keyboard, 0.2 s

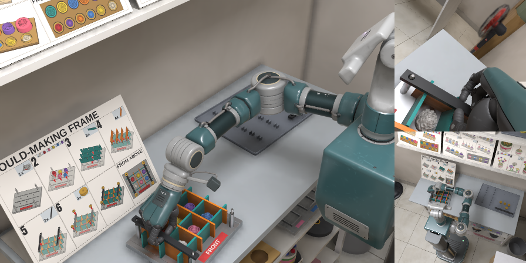R -89 964 820, -2 100 -2, -62 -3 -79, 4, tips 18 33 107, 19 60 107, 6 45 62, -10 43 56, -22 41 51. Base. Camera 1034, 0 61 79, 100 1 0

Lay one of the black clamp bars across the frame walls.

> a1 f5 s1 x4
